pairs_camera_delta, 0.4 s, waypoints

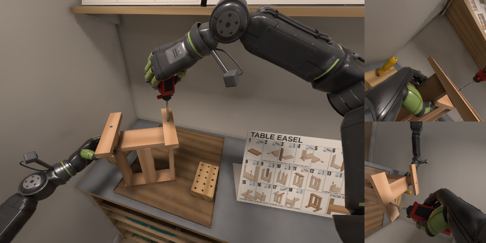R -49 -111 427, -22 15 96, -92 29 -25, 36, tips 16 19 125, 20 69 125, 4 70 125, -12 70 121, -29 68 109. L -242 83 523, 98 -13 16, 21 62 -76, 53, tips 15 -14 124, 21 -82 125, 4 -82 126, -12 -82 122, -27 -77 109. Base. Head -13 38. Camera 640, 0 -79 -61

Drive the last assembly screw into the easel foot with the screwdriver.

R: position x=+1 y=+2 z=+3 rotation rx=-0.4 ry=-1.0 rz=-1.0 grip=-15 thumb thumb_x=+14 thumb_y=+62 thumb_z=-39 index index_x=+0 index_y=-26 index_z=-10 middle middle_x=+0 middle_y=-13 middle_z=-3 ring ring_x=+0 ring_y=-8 ring_z=-3 little little_x=+2 little_y=-2 little_z=+0 | L: position x=+0 y=+1 z=+0 rotation rx=-0.6 ry=-0.3 rz=-0.3 grip=-15 thumb thumb_x=+3 thumb_y=-52 thumb_z=-20 index index_x=+0 index_y=+31 index_z=-8 middle middle_x=+0 middle_y=+18 middle_z=-4 ring ring_x=+0 ring_y=+8 ring_z=-1 little little_x=+0 little_y=+0 little_z=+0 | base forward=+0 left=+0 turn_left=+0.0
